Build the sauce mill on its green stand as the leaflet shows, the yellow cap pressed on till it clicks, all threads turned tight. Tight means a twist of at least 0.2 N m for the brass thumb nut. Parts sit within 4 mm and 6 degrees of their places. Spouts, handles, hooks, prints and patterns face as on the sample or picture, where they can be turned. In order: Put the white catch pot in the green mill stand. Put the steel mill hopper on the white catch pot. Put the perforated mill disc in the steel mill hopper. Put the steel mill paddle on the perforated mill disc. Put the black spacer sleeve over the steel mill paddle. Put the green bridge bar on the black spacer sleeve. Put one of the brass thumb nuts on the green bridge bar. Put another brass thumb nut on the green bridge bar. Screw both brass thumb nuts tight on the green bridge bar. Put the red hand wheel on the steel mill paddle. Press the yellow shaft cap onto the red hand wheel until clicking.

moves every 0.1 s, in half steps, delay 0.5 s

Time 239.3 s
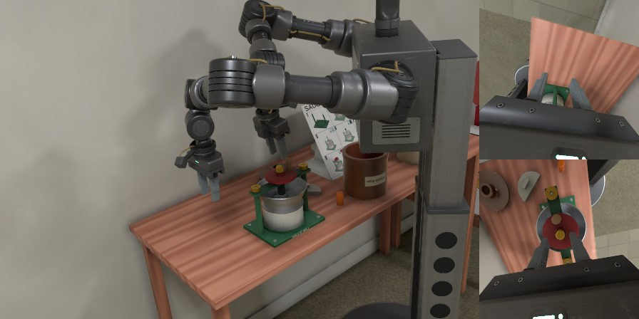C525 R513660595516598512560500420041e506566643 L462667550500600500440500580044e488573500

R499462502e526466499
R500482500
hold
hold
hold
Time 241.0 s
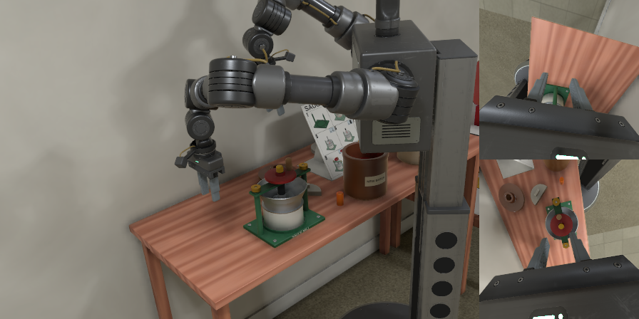C525 R513627595516598512560500420041e521540645 L462667550500600500440500580044e488573500

done
